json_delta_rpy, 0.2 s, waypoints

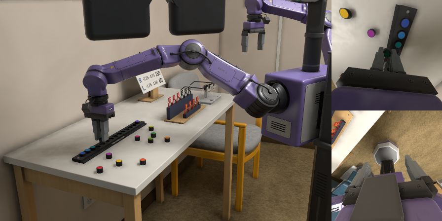R 416 -80 1094, 0 0 -100, 0 -100 0, 94. L 358 729 860, -1 0 -100, 86 50 -1, 20. Base. Camera -726 1169 1309, 80 -53 -30, -56 -83 -2

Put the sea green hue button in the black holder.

{"right": {"position": {"x": -0.3, "y": -0.3, "z": 0.0}}, "left": {"position": {"x": 28.7, "y": 3.4, "z": -7.3}, "rotation": {"roll": 0.2, "pitch": -0.5, "yaw": 0.0}, "grip": 0.00}}
